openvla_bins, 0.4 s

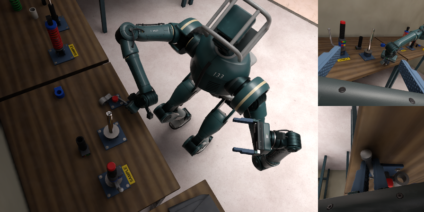R -155 -9 1360, -54 10 83, -54 72 -44, 10. L 291 107 1025, -99 -13 3, 13 -87 47, 110. Base. Camera 1227, 10 -46 -88

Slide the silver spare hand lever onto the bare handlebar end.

132 117 124 128 128 128 1 128 128 128 128 128 128 255 128 128 128
